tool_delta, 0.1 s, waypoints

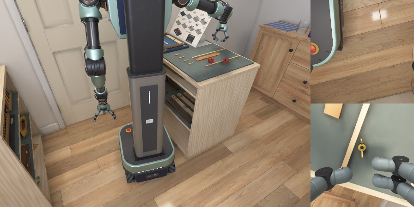R 537 592 1577, 0 100 -1, -81 0 58, 22, tips 0 -20 130, 12 19 131, -12 19 131. L -374 991 1055, -6 100 -2, -97 -6 -23, 126, tips 0 75 145, 12 -74 147, -12 -74 147. Base. Camera 1480, 0 62 78, 100 0 0

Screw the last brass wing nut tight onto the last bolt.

R500500555500500500501t500501500i500499500m500500500 L500500500500500500500 B501500500
